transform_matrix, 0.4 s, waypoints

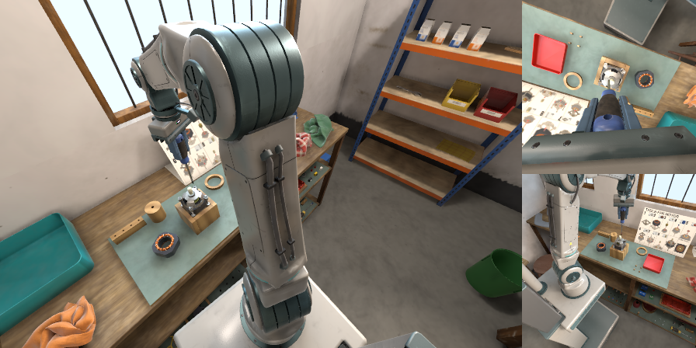R 502 -22 369, 0 0 -100, -53 85 0, 31. Base. Camera -15 99 781, 53 -43 -73, -63 -77 0
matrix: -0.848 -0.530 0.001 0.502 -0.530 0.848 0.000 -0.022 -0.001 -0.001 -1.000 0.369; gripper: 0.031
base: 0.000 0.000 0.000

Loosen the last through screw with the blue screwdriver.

matrix: -0.952 0.306 0.000 0.521 0.306 0.952 -0.002 0.005 0.000 -0.002 -1.000 0.369; gripper: 0.000
